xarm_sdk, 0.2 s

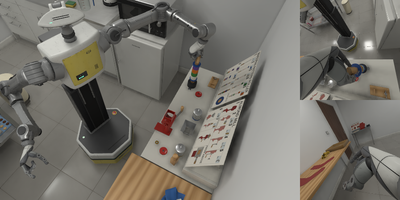R 309 -527 946, 85 17 -49, 24 -97 7, 48, tips 11 7 134, 16 95 136, 7 47 80, -11 44 71. L 479 641 1096, 27 31 -91, 59 69 42, 18, tips 15 -27 134, 16 -73 135, 7 -49 67, -12 -47 60. Base. Camera 983 -333 2064, -41 41 -81, 71 70 -1
right.set_servo_cartesian([308.7, -526.8, 946.0, 171.6, -60.3, 21.1])
right.set_gripper_position(395)
right.move_thumb(11.4, 6.7, 133.9)
right.move_index(16.3, 94.8, 135.8)
right.move_middle(6.9, 47.2, 79.8)
right.move_ring(-10.6, 43.7, 71.4)
left.set_servo_cartesian([479.4, 640.6, 1096.1, 155.5, 0.2, 139.6])
left.set_gripper_position(146)
left.move_thumb(14.7, -26.8, 133.9)
left.move_index(15.8, -73.0, 135.2)
left.move_middle(7.2, -48.7, 67.5)
left.move_ring(-11.5, -46.7, 60.4)
base.move(0.0, 0.0, 0.0)

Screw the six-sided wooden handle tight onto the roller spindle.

right.set_servo_cartesian([308.6, -526.9, 946.0, 171.7, -60.4, 21.0])
right.move_thumb(11.5, 6.4, 134.0)
right.move_index(16.5, 94.9, 135.8)
right.move_middle(6.9, 47.2, 79.9)
right.move_ring(-10.6, 43.6, 71.1)
left.set_servo_cartesian([479.4, 640.5, 1099.5, 155.1, 0.0, 139.4])
left.set_gripper_position(155)
left.move_thumb(14.2, -25.3, 133.4)
left.move_index(15.8, -74.9, 134.9)
left.move_middle(7.2, -48.5, 68.2)
left.move_ring(-11.1, -46.1, 60.5)
base.move(-0.1, -0.2, 0.0)
